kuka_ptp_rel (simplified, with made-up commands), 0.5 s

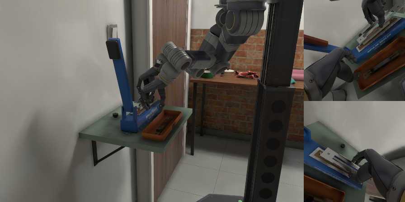R joints 9 32 -64 99 -6 -100 67, 458 -17 116, 0 -1 -100, 97 -25 0, 32, tips 15 22 124, 24 70 125, 6 70 125, -10 43 56, -22 42 51. L joints -72 50 109 122 -12 -86 -73, 400 179 117, 0 0 -100, -94 33 0, 39, tips 15 -20 125, 23 -74 125, 7 -73 125, -10 -40 66, -22 -39 59. Torso joints 690. Base. Camera 275 1174 477, 13 -94 -31, -99 -13 -1

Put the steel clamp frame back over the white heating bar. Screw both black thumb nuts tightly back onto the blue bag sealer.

R: PTP_REL {A1 -5.11, A2 2.09, A3 1.52, A4 -4.69, A5 0.74, A6 0.96, A7 2.95}
R: GRIP(17.5)
L: PTP_REL {A1 0.07, A2 -0.02, A3 -0.01, A4 -0.02, A5 0.03, A6 -0.04, A7 -0.03}
